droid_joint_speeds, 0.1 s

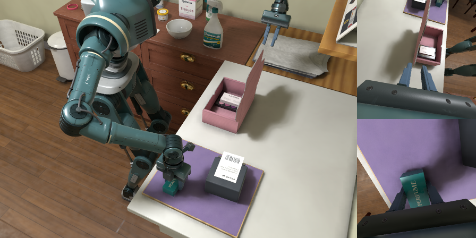R joints 38 80 -64 98 -102 66 -57, 365 -465 24, 0 0 -100, 97 -26 0, 45. L joints 91 26 -89 43 -54 88 -84, 605 153 255, -12 -58 -80, -98 19 0, 24. Torso joints 454. Base. Camera 560 -1064 1027, -19 66 -73, 96 27 -1

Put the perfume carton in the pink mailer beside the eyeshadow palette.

[0.04, 0.06, 0.04, 0.07, 0.04, 0.08, 0.01, 0.63, 0.00, 0.00, 0.00, 0.00, 0.00, 0.00, 0.00, 0.78, 0.001, 0.000, 0.000, 0.00]
